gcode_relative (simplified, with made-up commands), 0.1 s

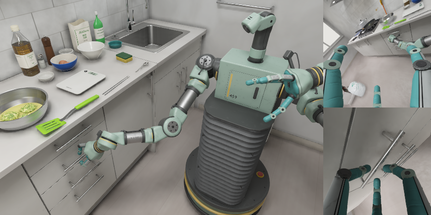R 622 -574 43, 17 -69 -71, 0 72 -70, 34, tips 0 -25 146, 22 12 146, -22 12 146. L 381 90 511, 57 -76 -32, -81 -58 -8, 142, tips 0 82 147, 71 -41 147, -71 -41 147. Camera 1053 147 905, -68 -43 -60, -53 85 0

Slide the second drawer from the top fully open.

T1 G91 G1 X0.3 Y-3.5 Z-4.7 A0.0 B0.0 C0.0 S33.7
